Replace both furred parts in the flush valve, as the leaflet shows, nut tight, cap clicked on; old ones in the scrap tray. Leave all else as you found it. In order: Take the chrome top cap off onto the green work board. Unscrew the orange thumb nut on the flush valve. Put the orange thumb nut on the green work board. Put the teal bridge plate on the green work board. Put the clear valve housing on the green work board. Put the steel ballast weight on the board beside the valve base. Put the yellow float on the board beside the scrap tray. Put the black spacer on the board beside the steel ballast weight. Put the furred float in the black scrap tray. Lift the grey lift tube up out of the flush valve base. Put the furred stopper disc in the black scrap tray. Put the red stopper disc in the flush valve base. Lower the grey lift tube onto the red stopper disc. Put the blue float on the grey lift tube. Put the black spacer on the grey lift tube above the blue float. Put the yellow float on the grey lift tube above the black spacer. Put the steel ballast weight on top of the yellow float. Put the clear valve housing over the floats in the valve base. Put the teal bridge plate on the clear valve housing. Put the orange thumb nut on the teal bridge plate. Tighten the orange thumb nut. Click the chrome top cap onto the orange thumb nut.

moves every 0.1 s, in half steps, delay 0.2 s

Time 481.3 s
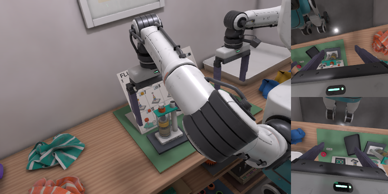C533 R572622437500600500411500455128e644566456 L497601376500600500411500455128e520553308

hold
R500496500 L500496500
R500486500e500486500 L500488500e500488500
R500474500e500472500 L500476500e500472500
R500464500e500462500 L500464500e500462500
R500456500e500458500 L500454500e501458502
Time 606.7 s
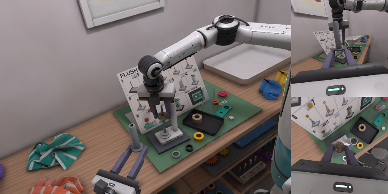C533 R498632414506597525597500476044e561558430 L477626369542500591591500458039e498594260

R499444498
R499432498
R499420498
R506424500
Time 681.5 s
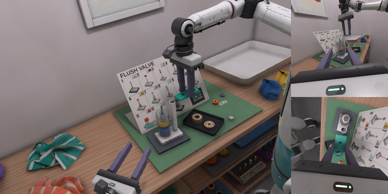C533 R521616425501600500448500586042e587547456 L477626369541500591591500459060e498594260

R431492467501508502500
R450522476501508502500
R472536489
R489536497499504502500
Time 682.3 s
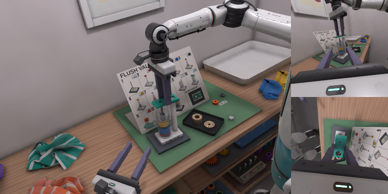C533 R502617416500600500456500590042e573550444 L477625369541500591591500459060e498594260

hold
R501506502
R501514502
R501520502
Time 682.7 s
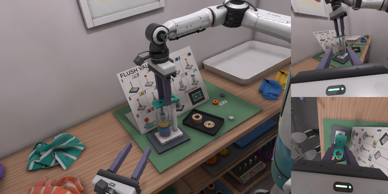C533 R502618416500600500456500590042e573550444 L477626369541500591591500459060e498594260

R500522500
R502528499
R502540499
R501546502
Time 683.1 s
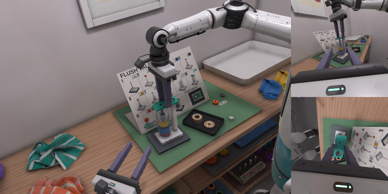C533 R503620416500600500456500590042e572552444 L477625369541500591591500459060e498594260

R499530502
R500510500
hold
R501508502
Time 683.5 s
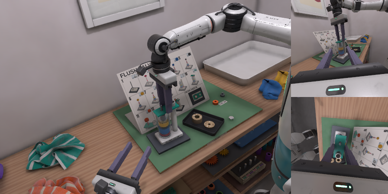C533 R502627416499600500456500590042e573554445 L478625369542500591591500458060e498594260

hold
hold
R502502501
R502498501
R502502501501502498500
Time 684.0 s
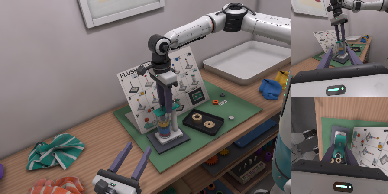C533 R503627416499600499456500590042e573554445 L477625369541500591591500459060e498594260

R501506502
R501508502
hold
hold
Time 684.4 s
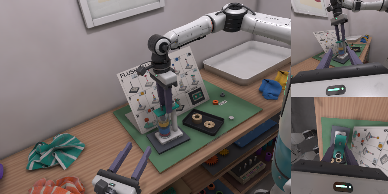C533 R503627416499600500457500590042e573554445 L477625369542500591591500458060e498594260

R503502503
R503498503
R501502504
R501506504
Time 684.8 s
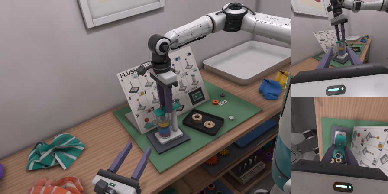C533 R503626416500600500457500590042e573554445 L477626369541500591591500459060e498594260

R501508504
hold
hold
R501502504
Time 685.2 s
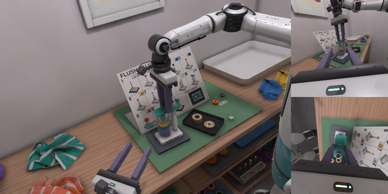C533 R503627416499600499457500590042e573554446 L477625369541500591591500459060e498594260

R501498504
R501502504
R501506504
R501508504
hold
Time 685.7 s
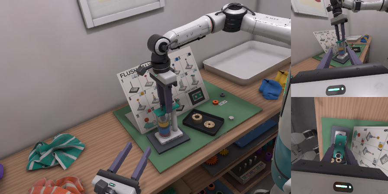C533 R503627416499600500457500590042e573554445 L477625369541500591591500459060e498594260

hold
R501506504501500498511
R501506502
hold
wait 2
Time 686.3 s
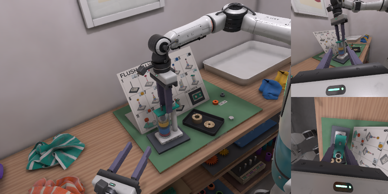C533 R503627416499600499457500590042e573554446 L477625369541500591591500459060e498594260

R500500500
hold
hold
hold
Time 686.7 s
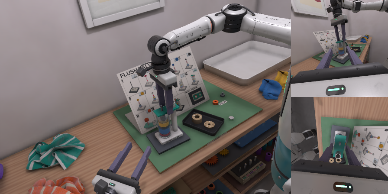C533 R503627417500600500457500590053e572555445 L477625369542500591591500458060e498594260

R500484500
R500466500500500500491
R502446499500498500500e505470495
R505438505500496500500e507464496
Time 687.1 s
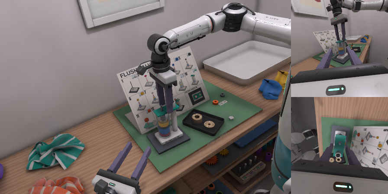C533 R503624417500600500457500590053e573553445 L477625369542500591591500458060e498594260

R522458519500486500500
R543490536500476500500
R558514546500470500500
R561524549499466498500
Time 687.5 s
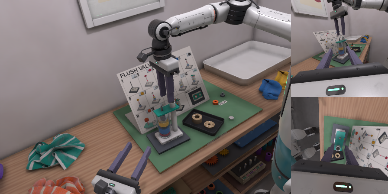C533 R508615421500600500448500585044e578548449 L477626369542500591591500458060e498594260

R563530549499464498500
R563534549499464498500
R563538549500464500500
R561538549500464500500
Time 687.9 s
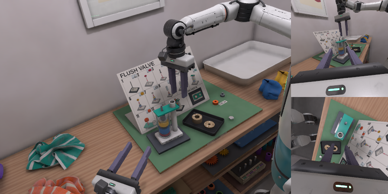C533 R522621431500600500427500568044e591552460 L477626369542500591591500458060e498594260

R561538548499464498500
R559540548501466498500
R559542548502466499500e565516524
R559542548500464500500
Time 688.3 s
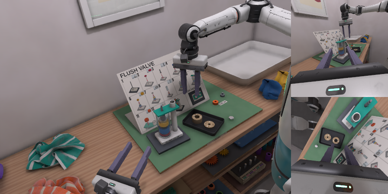C533 R535630442500600500411500546044e606557468 L477626369542500591591500458060e498594260

R558542546499464498500
R558544546499464498500
R558546546500464500500
R558548544500466500500
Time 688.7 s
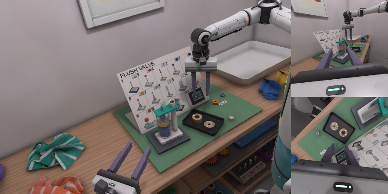C533 R548639452500600500402500520044e620562472 L477626369541500591591500459060e498594260

R555550543502466499500
R553552543502464499500
R549554541500464500500
R543554536500468500500
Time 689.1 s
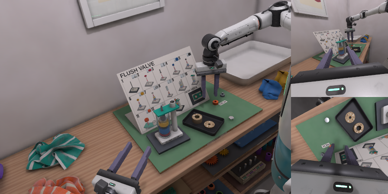C533 R560651462500600500400500493044e633567472 L477626369541500591591500459060e498594260

R529546523500476500500
R514532513500484500500e504504501
R505516505502492499500e497498503
hold
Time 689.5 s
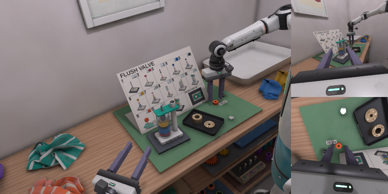C533 R567660467500600499403500474044e639570472 L477625369541500591591500459060e498594260

hold
hold
R498508501
R498518501
R501524502
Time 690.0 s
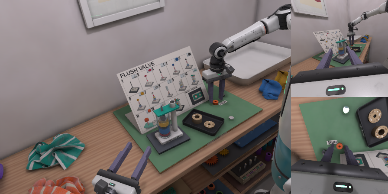C533 R567661467500600500404500473044e638570472 L477626369542500591591500458060e498594260

R502522499
R502512499
hold
hold
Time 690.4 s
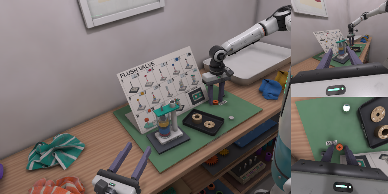C533 R567666467500600500404500474044e637571472 L477626369542500591591500458060e498594260

R500500500500500500479
hold
hold
hold
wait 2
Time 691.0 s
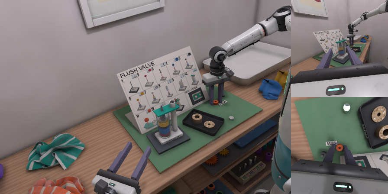C533 R567666468500600500404500474028e637571472 L477626369541500591591500459060e498594260

hold
R500500500500500500494
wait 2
R498484501500496500500 L506506513498500501514
R495464497500492500500 L512510528494500502500
R487438489500484500500 L520516542493500504500
R476420480500474500500 L523520552491500505500
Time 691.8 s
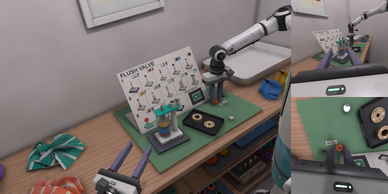C533 R567662467500600501404500471028e638570472 L479627372542502591591500458060e498594261

R460416469499468498500 L524522556491500505500
R450420460499466498500e451468501 L524522556491500505500
R440428454500466500500e439464498 L525522553489500505500
R437434451498466501500 L525520553489500505500
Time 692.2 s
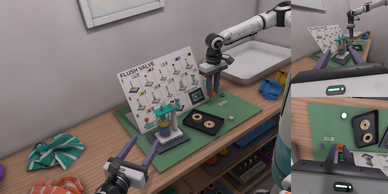C533 R559644461500600501413500450028e632565472 L484631383542509590591500458074e496596266

R434440448498468501500 L524520556491498505500
R431446446500468500500 L523522554491500505500e489496534
R428450443500468500500 L520518542491500505500
R424452442500468500500 L513512532
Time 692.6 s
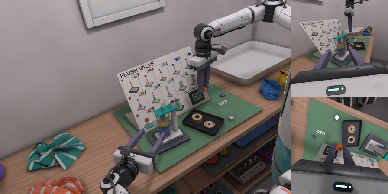C533 R544631450500600500429500430028e616558471 L490636395541517589591500458074e494597273

R426458442500466500500 L509508516496500501500
R424462442501466502500 L502504506
R423464440499468502500
R423466438498468501500e420482450
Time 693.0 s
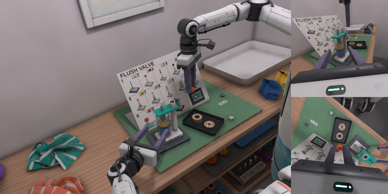C533 R528621437500600500449501414028e598554464 L491638400541521589591500458074e493596276

R421472439500466500500e422484443
R419478439501466502500e422490436
R421486439501468502500
R426496444501470502500
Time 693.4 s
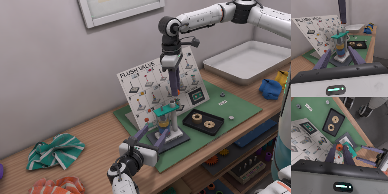C533 R510615424501600500472500404028e580551451 L491638400541521589591500458074e493596276

R447510459501478502500
R471520479501486502500
R488514493
hold
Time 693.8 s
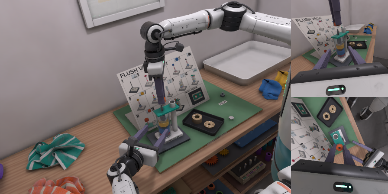C533 R499616414501600500489500401028e569553440 L491638400541521589591500458074e493596276

hold
hold
R501502502500496500500
R501504502500490500500
R500506500500482500500
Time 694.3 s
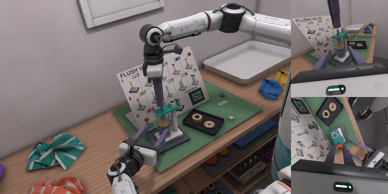C533 R498617414500600500490500400028e568553440 L491638400541521589591500458074e493596276

R499508498500478500500
R499514498500478500500
R500518500500480500500
R501520502500480500500
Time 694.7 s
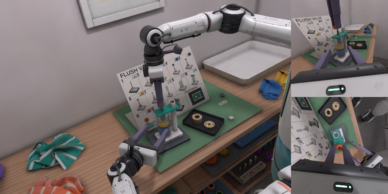C533 R498618414500600500504500400028e568554440 L491638400541521589591500458074e493596276

R500520500500480500500
R500516500500484500500
R500510500501492502500
R498504501501512502500
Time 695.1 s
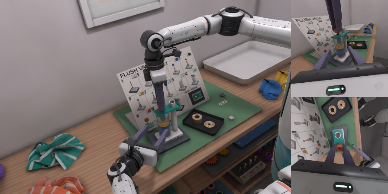C533 R498623414500600500519500402028e568557441 L491638400541521589591500458074e493596276

R498504501500538500500 L500500500
R498504501500572500500
R498506501500598500500
R498506501500608500500
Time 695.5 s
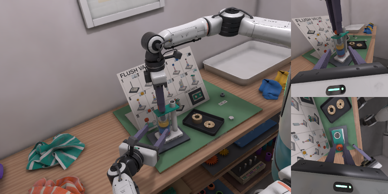C533 R498623414500600500501500400028e568556441 L492638400541521589591500458074e493596276

R498506501500610500500e501488498
R498506501500610500500
R498506501500610500500
R498506501500610500500
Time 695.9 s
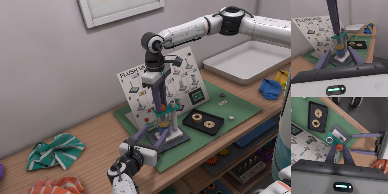C533 R498623414500600500429500429028e568554440 L491637400541521589591500458074e493596276

R498506501500610500500
R498506501500610500500
R498506501500610500500
R498506501500610500500
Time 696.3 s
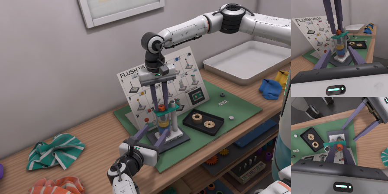C533 R498623414500600500400500503028e568553440 L491638400541521589591500458074e493596276

R498506501500610500500e500484494
R498506501500612500500
R498506501500612500500
R498506501500610500500
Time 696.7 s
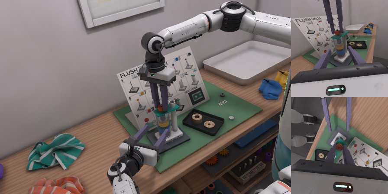C533 R498623414500600500434500575028e569550439 L492638400541521589591500458074e493596276

R498506501500610500500
R498506501500610500500
R498504501500610500500
R498504501500610500500
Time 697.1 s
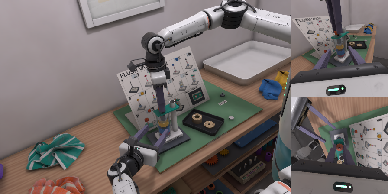C533 R498623414500600500510500600028e569548438 L492637400541521589591500458074e493596276

R496504501500612500500
R496504501500612500500e501482489
R498504501500610500500
R498504501500610500500
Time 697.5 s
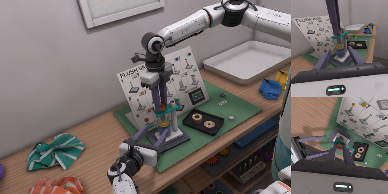C533 R498624414500600500580500560028e569545436 L492637400541521589591500458074e493596276

R498504501500610500500
R498504501500610500500
R498504501500610500500
R498504501500610500500
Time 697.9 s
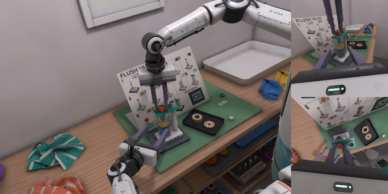C533 R498624414500600500599500483028e569541434 L491638400541521589591500458074e493596276

R498504501500604500500
R498504501500566500500
R498504501500524500500
hold
